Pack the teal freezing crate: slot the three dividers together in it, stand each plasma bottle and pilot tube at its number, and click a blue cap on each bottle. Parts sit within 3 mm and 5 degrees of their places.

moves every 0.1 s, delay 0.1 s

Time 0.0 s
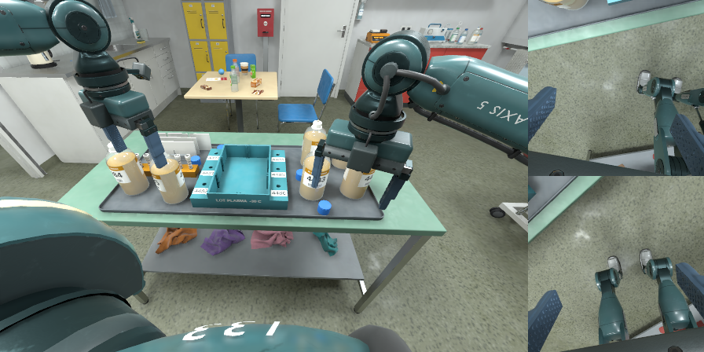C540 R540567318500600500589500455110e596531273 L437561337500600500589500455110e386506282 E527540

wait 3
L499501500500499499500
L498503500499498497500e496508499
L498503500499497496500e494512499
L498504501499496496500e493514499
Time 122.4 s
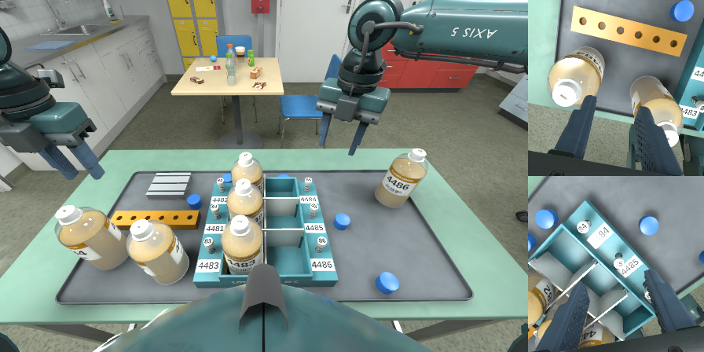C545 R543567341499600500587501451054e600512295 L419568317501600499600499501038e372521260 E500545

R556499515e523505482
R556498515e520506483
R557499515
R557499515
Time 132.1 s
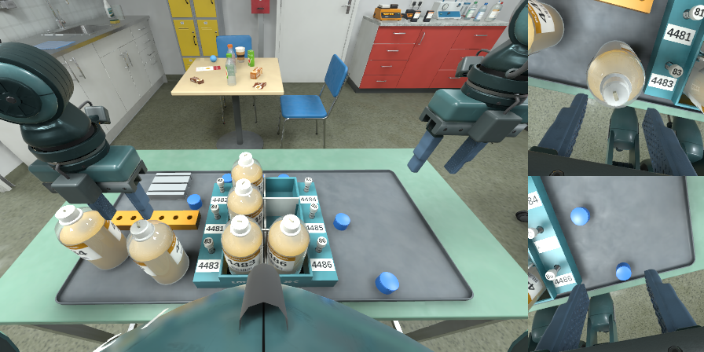C545 R577561317499600500600501498055e628521264 L444575301501600499600499501054e376515267 E500545

R511512504500499499500
R503506501
hold
hold
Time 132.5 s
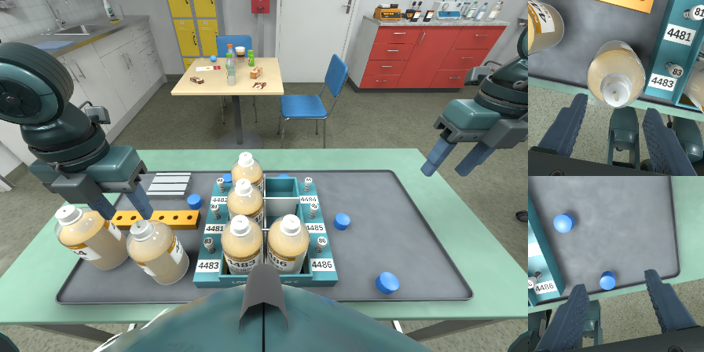C545 R584565319499600500600501501055e630525262 L444575301501600499600499501054e376515267 E500545

hold
L500507500
L500514500
L500521500
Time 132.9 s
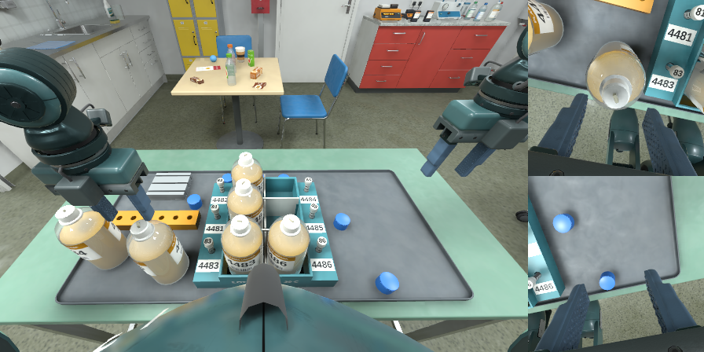C545 R584565319500600500600500501055e630525262 L444577301501600499600499501054e376516267 E500545

L500525500
L500523500
L500517500
L500508500
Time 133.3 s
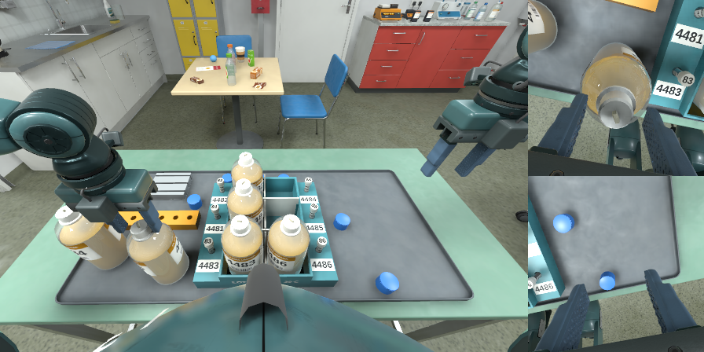C545 R584565319500600500600500501055e630525262 L444587301501600499600499502054e376519269 E500545

L500502500
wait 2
L500500500500500500460
L500500500500500500460
L500500500500500500460
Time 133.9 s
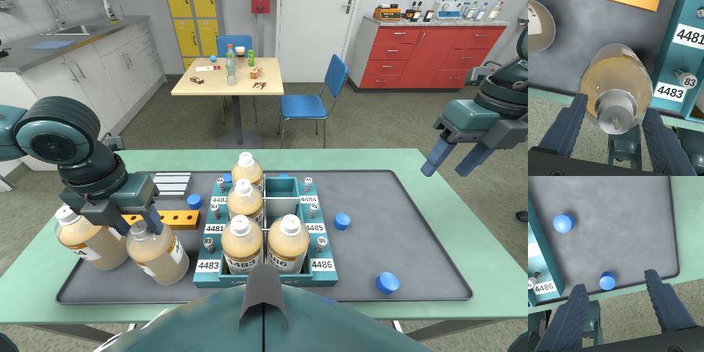C545 R584565319500600500600500501055e630524262 L444588301501600499600499501050e376520269 E500545

L500500500500500500460
hold
hold
L500495500
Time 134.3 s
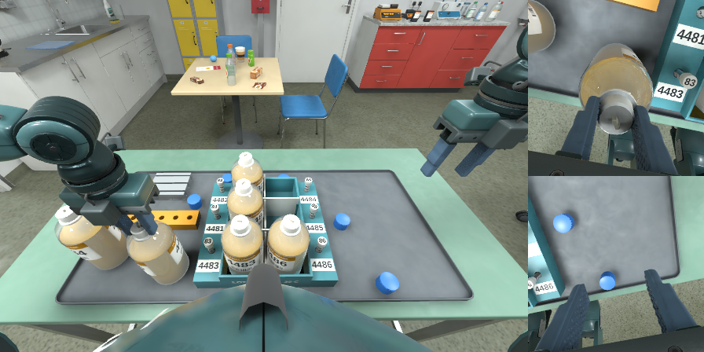C545 R584565319500600500600500501055e630525262 L444588301501600499600499502031e376520269 E500545

L500485500
L500469501
L501453501e501482491
L501441500e503479491
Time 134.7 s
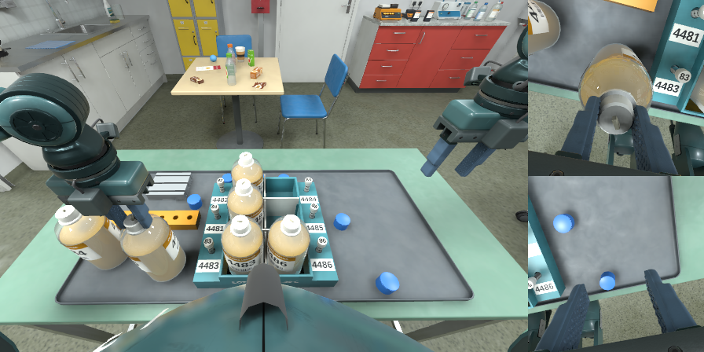C545 R584565319500600500600500501055e630524262 L443579301501600498600499502031e376518268 E500545

L500437500e504479492
L501437501e505479494
L502438502e509477497
L509440503e514474502
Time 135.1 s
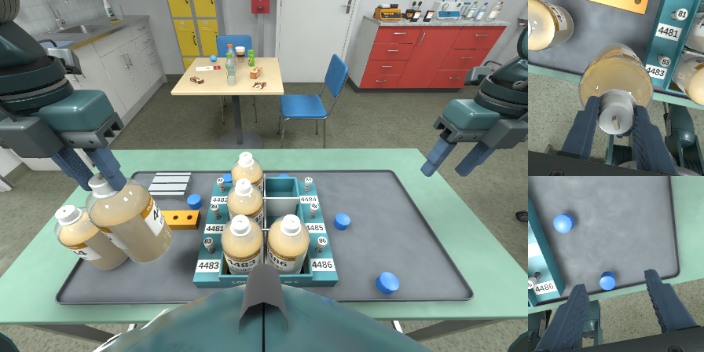C545 R584565319500600500600500501055e630524262 L444553301501600498600499501031e378509265 E500545

L517442506e521470507
L529450511e529467514
L541460515e537467520
L549473518e543471524
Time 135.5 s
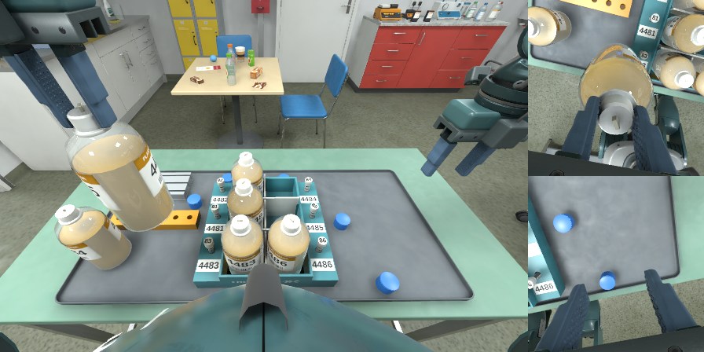C545 R584565319500600500600500501055e630525262 L453530305501600498600499501031e388497269 E500545

R501501500 L554485520e546477525
L556494521e549482526
L556497521e550486524
L556500520e552491522
